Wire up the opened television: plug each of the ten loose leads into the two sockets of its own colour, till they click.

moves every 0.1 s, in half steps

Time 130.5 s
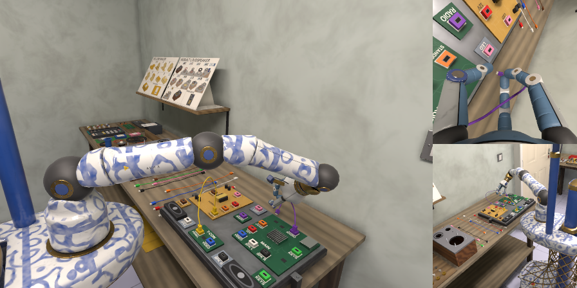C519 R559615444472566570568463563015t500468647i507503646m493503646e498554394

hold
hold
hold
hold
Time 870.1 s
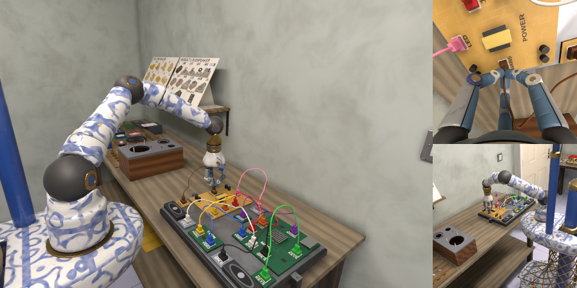C519 R501622478502600500402502517001t500490647i507504646m494504645e430526454

R500504506491498501500t500506497
R503506499510498508500t500508496m503497499
Rt500509495m502498499
R499504497t500510495m501499499
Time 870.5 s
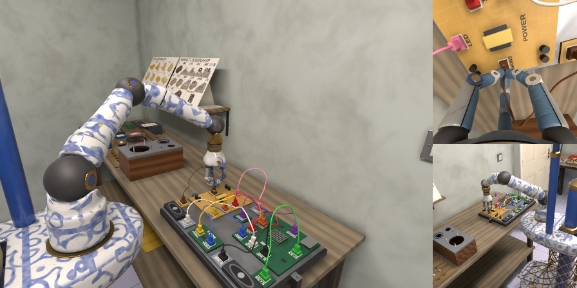C519 R501622479500600500401500516000t500491647i507504646m495504646e431526454

Rt500511494m501498499
Rt500512494m500499499
Rt500512494m500498500
R499504502501500503500t500512494
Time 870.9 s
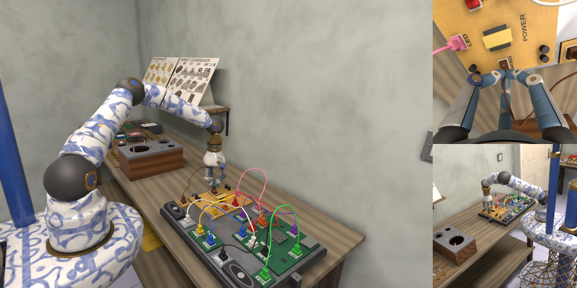C519 R501622479500600500401500516000t500492647i507505646m494505646e431526454

R500504500501504503500
R501506498500508500500m502495499
R499506497500506500500m503493498
Rt500510494m504491497
